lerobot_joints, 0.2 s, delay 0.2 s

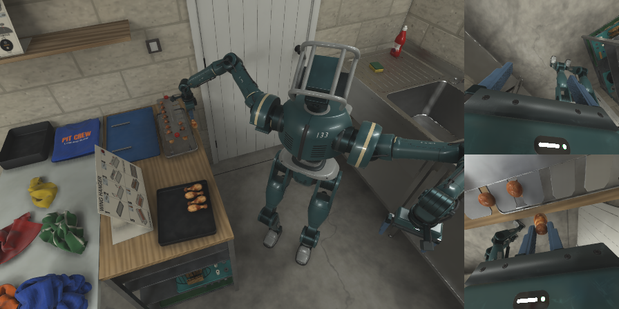R joints 56 132 -101 79 -57 61 -24, -8 -721 983, 1 0 -100, -65 -76 -1, 23. L joints -1 111 16 110 115 -95 24, 351 411 1171, 0 0 -100, 0 -100 0, 110. Torso joints 450. Base. Camera 924 185 1998, -56 -38 -73, -51 86 -6
{"right_j1.pos": 56.4, "right_j2.pos": 131.6, "right_j3.pos": -101.4, "right_j4.pos": 78.5, "right_j5.pos": -56.6, "right_j6.pos": 60.9, "right_j7.pos": -23.8, "right_grip.pos": 21, "left_j1.pos": -1.5, "left_j2.pos": 111.2, "left_j3.pos": 15.8, "left_j4.pos": 109.6, "left_j5.pos": 114.9, "left_j6.pos": -95.4, "left_j7.pos": 24.1, "left_grip.pos": 100, "t1.pos": 450.3, "forward.pos": 0.0, "left.pos": 0.0, "turn_left.pos": 0.0}

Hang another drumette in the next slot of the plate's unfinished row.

{"right_j1.pos": 58.4, "right_j2.pos": 127.8, "right_j3.pos": -102.6, "right_j4.pos": 69.1, "right_j5.pos": -54.9, "right_j6.pos": 64.2, "right_j7.pos": -28.7, "right_grip.pos": 20, "left_j1.pos": -1.4, "left_j2.pos": 111.2, "left_j3.pos": 15.8, "left_j4.pos": 109.7, "left_j5.pos": 114.8, "left_j6.pos": -95.4, "left_j7.pos": 24.1, "left_grip.pos": 100, "t1.pos": 450.3, "forward.pos": 0.2, "left.pos": 0.0, "turn_left.pos": 0.0}
